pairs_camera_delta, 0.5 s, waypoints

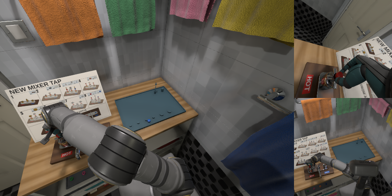R -414 170 546, 0 72 69, -94 -23 24, 6, tips 13 26 105, 13 52 105, 6 37 53. Base. Camera 623, 0 -72 -69

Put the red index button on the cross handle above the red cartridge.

position x=+0 y=+6 z=+5 grip=-6 thumb thumb_x=+1 thumb_y=+11 thumb_z=-3 index index_x=+2 index_y=-12 index_z=-4 middle middle_x=+0 middle_y=+0 middle_z=+0 | base forward=+0 left=+0 turn_left=+0.0
